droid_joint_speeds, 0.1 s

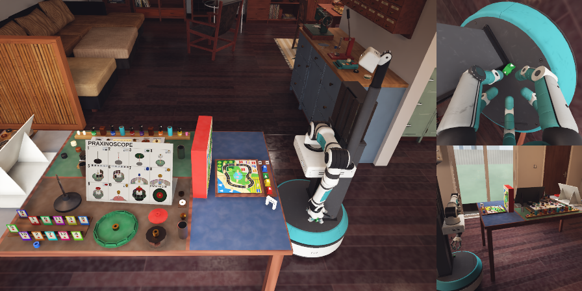R joints -84 72 123 60 19 23, 9 188 358, -31 -37 -87, 95 -7 -31, 46, tips 0 -31 146, 30 -10 146, 18 25 146, -18 25 146, -29 -10 147. Torso joints 439. Base. Camera 714 1437 1880, -3 -80 -60, -100 2 2

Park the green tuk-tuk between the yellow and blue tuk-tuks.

[-0.14, 0.05, 0.15, 1.57, -0.26, -1.45, 0.61, 0.000, -0.022, 0.000, 0.019, -0.012, 0.000, 0.007, 0.020, -0.005, -0.007, 0.020, 0.000, -0.019, -0.006, 0.000, 0.000, 0.000, 0.000, 0.00]
